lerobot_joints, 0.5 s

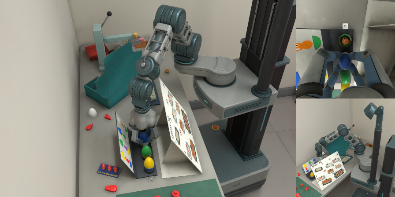R joints 35 -77 32 97 0 51 -82, 505 184 59, 0 0 -100, -57 82 0, 32, tips 0 -26 157, 25 0 157, 0 25 157, -26 0 157. Torso joints 485. Base. Camera 727 990 1026, -22 -71 -67, -94 33 -4
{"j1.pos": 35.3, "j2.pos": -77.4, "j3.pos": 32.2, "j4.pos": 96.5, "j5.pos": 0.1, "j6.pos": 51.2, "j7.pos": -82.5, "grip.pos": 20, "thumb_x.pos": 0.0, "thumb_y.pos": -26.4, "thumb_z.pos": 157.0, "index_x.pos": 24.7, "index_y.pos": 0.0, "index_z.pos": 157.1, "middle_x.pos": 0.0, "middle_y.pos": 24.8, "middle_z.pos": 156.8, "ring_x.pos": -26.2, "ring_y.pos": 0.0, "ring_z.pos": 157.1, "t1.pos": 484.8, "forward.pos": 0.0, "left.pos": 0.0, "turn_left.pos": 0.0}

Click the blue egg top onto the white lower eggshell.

{"j1.pos": 35.2, "j2.pos": -77.4, "j3.pos": 33.7, "j4.pos": 96.9, "j5.pos": 0.1, "j6.pos": 49.1, "j7.pos": -82.4, "grip.pos": 11, "thumb_x.pos": 0.0, "thumb_y.pos": -16.7, "thumb_z.pos": 153.4, "index_x.pos": 7.5, "index_y.pos": 0.0, "index_z.pos": 149.1, "middle_x.pos": -1.0, "middle_y.pos": 7.1, "middle_z.pos": 149.0, "ring_x.pos": -7.1, "ring_y.pos": 0.0, "ring_z.pos": 148.1, "t1.pos": 484.7, "forward.pos": 0.0, "left.pos": 0.0, "turn_left.pos": 0.0}
